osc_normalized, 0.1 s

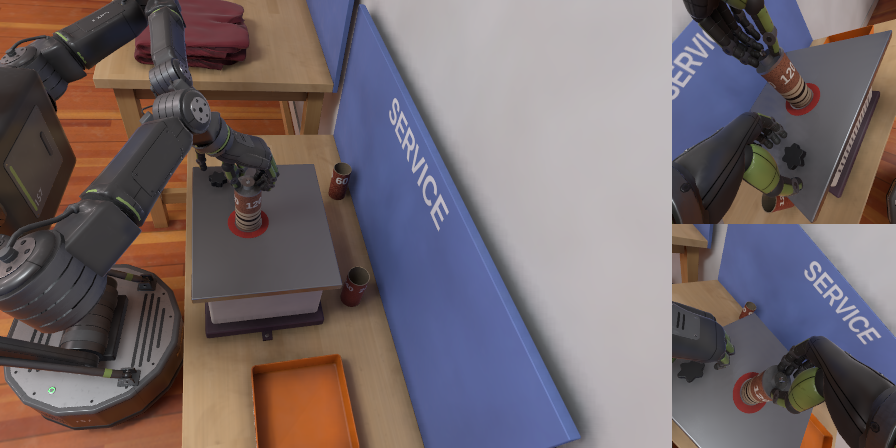R 489 -39 352, 1 1 -100, 93 37 1, 28, tips 15 25 124, 21 68 126, 4 69 125, -12 69 122, -27 71 109. L 422 74 253, 0 1 -100, -88 47 1, 64, tips 15 -6 124, 21 -87 126, 3 -83 125, -13 -82 122, -29 -84 110. Base. Camera 506 -619 957, 19 60 -77, 98 -11 16

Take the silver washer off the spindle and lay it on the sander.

[0.000, 0.000, 0.000, 0.000, 0.000, 0.000, 0.41, 0.000, 0.000, 0.000, 0.000, 0.000, 0.000, 0.000, 0.000, 0.000, 0.000, 0.000, 0.000, 0.000, 0.000, 0.000, 0.023, 0.079, -0.002, 0.000, 0.001, 0.033, -1.00, 0.000, 0.000, 0.000, 0.000, 0.000, 0.000, 0.003, -0.010, 0.002, 0.000, -0.021, -0.003, 0.000, 0.000, 0.000, 0.000, 0.000, 0.000]
